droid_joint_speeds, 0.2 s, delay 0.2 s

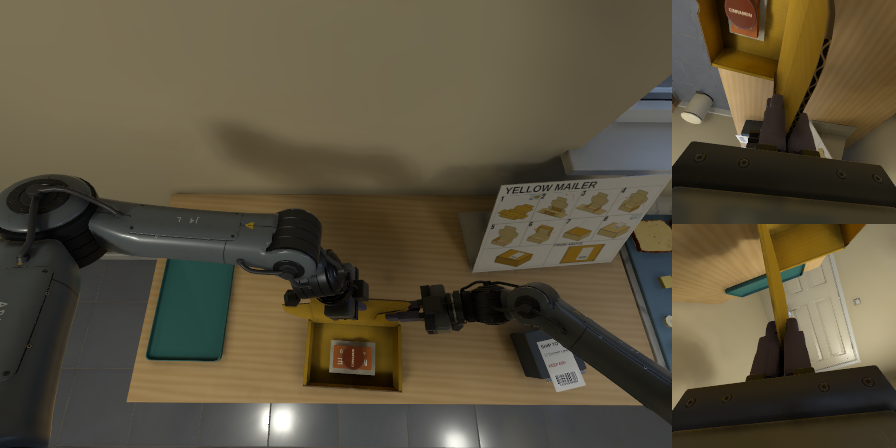R joints 9 57 -51 102 -41 27 22, 287 -125 1025, -5 93 -37, -99 1 15, 9. L joints 75 21 -103 115 -57 -15 85, 301 -47 1088, -9 -37 -92, 100 -4 -8, 6. Torso joints 736. Base. Head 0 69. Camera 216 0 1763, 36 0 -93, 0 -100 0

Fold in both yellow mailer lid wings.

[0.00, 0.00, 0.00, 0.00, 0.00, 0.00, 0.00, 1.00, 0.00, -0.01, 0.00, -0.01, -0.01, 0.00, 0.01, 0.37, 0.000, 0.000, 0.000, 0.00, 0.00, 0.00]
